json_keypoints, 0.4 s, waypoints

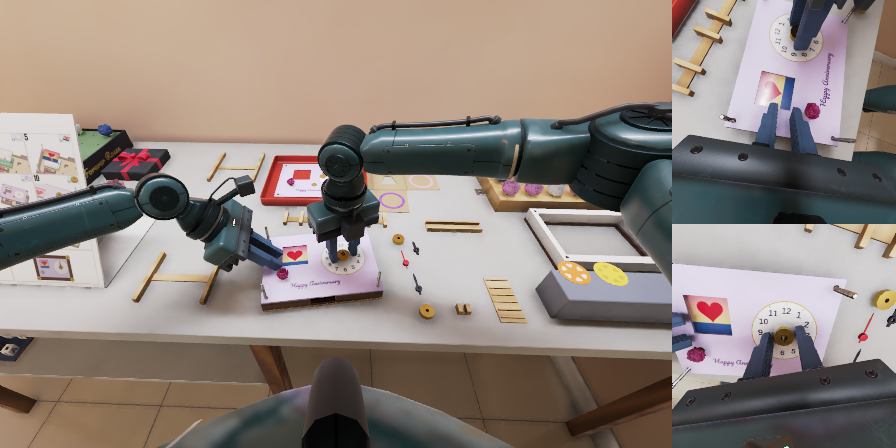R 463 -13 44, 1 -1 -100, 42 -91 1, 30. L 448 112 44, 8 -64 -77, -99 -12 -1, 17. Base. Head 0 44. Camera 111 0 456, 72 0 -69, 0 -100 0
{"right": {"points": [462.0, -12.3, 164.3, 452.0, 9.7, 44.1, 473.3, -35.8, 44.5]}, "left": {"points": [437.7, 188.9, 136.2, 429.4, 110.1, 44.2, 466.5, 114.7, 44.5]}, "base": [0.0, 0.0, 0.000], "head": [0.000, 0.768]}

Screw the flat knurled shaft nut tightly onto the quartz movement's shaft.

{"right": {"points": [463.4, -12.3, 164.4, 457.3, -4.9, 44.4, 470.1, -20.6, 44.5]}, "left": {"points": [436.7, 189.1, 132.0, 428.2, 110.5, 39.8, 465.5, 115.1, 40.1]}, "base": [0.0, -0.1, 0.000]}
